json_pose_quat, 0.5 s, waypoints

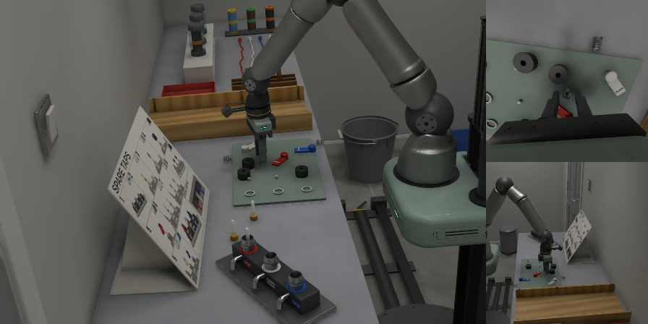R 456 -199 836, 0 0 -100, 20 -98 0, 30. Base. Camera 488 1516 1710, 1 -89 -46, -100 3 -8
{"arm": {"position": [0.456, -0.199, 0.836], "rotation": [0.000, 0.995, 0.101, 0.001], "gripper": 0.030}, "base": [0.000, 0.000, 0.000]}

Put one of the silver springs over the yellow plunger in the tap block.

{"arm": {"position": [0.456, -0.199, 0.845], "rotation": [0.001, 0.995, 0.100, 0.001], "gripper": 0.009}}
